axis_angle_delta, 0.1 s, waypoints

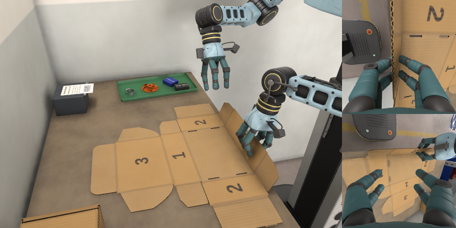R 348 -142 152, 1 50 -87, 1 87 50, 68, tips 19 -42 131, 19 42 131, -19 42 131, -19 -42 131. L 308 50 36, 21 0 -98, 98 -2 21, 0, tips 19 5 130, 19 -8 130, -19 -8 131, -19 4 130. Base. Camera 666 579 554, -19 -81 -55, -97 23 -1

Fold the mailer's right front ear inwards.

right position: -2.6 -0.1 -0.1; rotation: 0.41 -0.90 -0.12 0.1; gripper: 6.6; thumb: 0.0 0.1 0.0; index: 0.0 -0.1 0.0; middle: 0.0 -0.1 0.0; ring: 0.0 0.1 0.0
left position: -0.2 -0.1 0.0; rotation: -0.94 0.29 0.15 0.3; thumb: 0.0 -1.9 -1.1; index: 0.0 2.8 -1.8; middle: 0.0 2.9 -1.8; ring: 0.0 -2.5 -1.7
base: 0.0 0.0 0.0
